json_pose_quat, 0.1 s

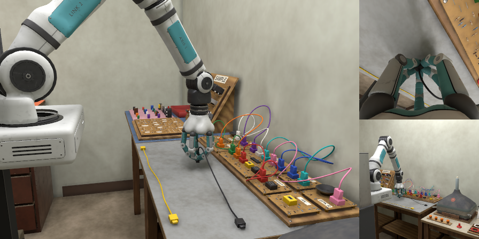R 527 163 37, 0 1 -100, -10 -100 -1, 8, tips 0 -11 143, 14 -1 141, 7 11 140, -7 11 140, -14 -1 141. Base. Camera 237 -723 373, 24 95 -22, 97 -25 0
{"arm": {"position": [0.527, 0.163, 0.037], "rotation": [0.005, -0.999, 0.048, 0.002], "gripper": 0.008, "thumb": [0.000, -0.011, 0.143], "index": [0.014, -0.001, 0.141], "middle": [0.007, 0.011, 0.140], "ring": [-0.007, 0.011, 0.140], "little": [-0.014, -0.001, 0.141]}, "base": [0.000, 0.000, 0.000]}

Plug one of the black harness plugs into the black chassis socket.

{"arm": {"position": [0.526, 0.163, 0.037], "gripper": 0.000, "thumb": [0.000, 0.005, 0.133], "index": [-0.005, -0.001, 0.129], "middle": [-0.001, -0.004, 0.128], "ring": [0.000, -0.004, 0.128], "little": [0.005, -0.001, 0.129]}}
